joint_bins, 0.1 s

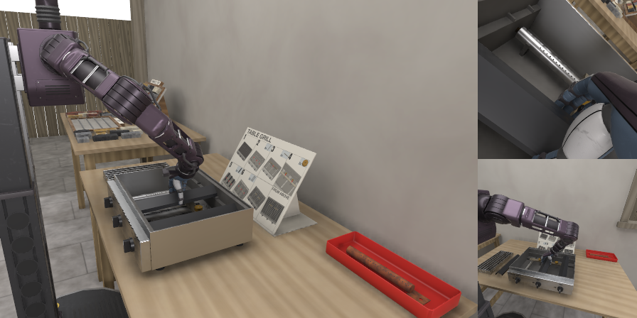R joints 48 69 -91 90 122 -44 -97, 342 -276 73, -1 0 -100, 0 100 0, 53, tips 12 7 104, 17 72 105, 4 73 106, -11 73 102, -23 68 92. Torso joints 811. Base. Camera 2 -1234 537, 49 82 -31, 86 -51 3

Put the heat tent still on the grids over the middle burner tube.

129 130 128 131 126 128 131 120 128 128 128 128 128 128 128 128 128 128 128 128 128 128 128 128 128 128 128
